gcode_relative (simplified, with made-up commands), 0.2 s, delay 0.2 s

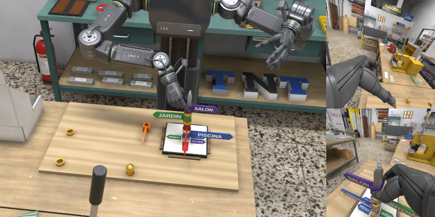R 492 73 204, -1 58 -81, 100 4 1, 13, tips 13 20 104, 13 54 106, 6 38 52, -9 36 47, -18 35 42. L 545 302 496, 24 -80 -55, -96 -28 0, 81, tips 13 10 103, 18 -89 104, 3 -89 105, -11 -90 102, -24 -88 86. Base. Camera 1658 74 1154, -77 -6 -64, -11 99 3

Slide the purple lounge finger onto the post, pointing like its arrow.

T1 G91 G1 X0.6 Y0.0 Z-0.8 A0.0 B0.0 C0.0 S0.0
T1 M100 (thumb) -1.7 -6.7 4.9
T1 M100 (index) -1.6 6.4 4.9
